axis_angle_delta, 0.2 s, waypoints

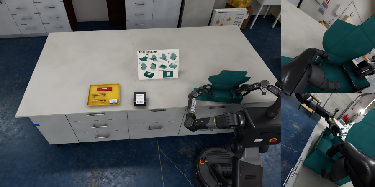R 468 -106 57, 4 31 -95, 10 94 31, 44, tips 16 22 124, 23 81 126, 6 82 125, -10 40 66, -21 40 57. L 511 150 76, -13 -96 -23, -99 14 -3, 72, tips 22 -3 125, 24 -88 125, 14 -93 125, -10 -40 66, -22 -39 59. Base. Camera -690 865 1466, 65 -2 -76, -3 -100 0

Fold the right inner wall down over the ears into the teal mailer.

right position: 0.1 0.1 -0.4; rotation: -0.04 1.00 0.02 0.8; gripper: 4.3; thumb: 0.0 0.0 0.0; index: 0.0 -0.1 -0.1; middle: 0.0 -0.3 0.0; ring: 0.0 0.1 0.2; little: 0.0 0.0 0.0
left position: -0.1 -0.1 -1.6; rotation: 0.28 0.95 -0.10 2.5; gripper: 4.1; thumb: -0.5 -2.2 -0.1; index: -0.1 1.0 0.0; middle: -0.7 1.2 0.0; ring: 0.0 0.0 -0.3; little: 0.1 0.0 -0.3
base: 0.0 0.0 0.0
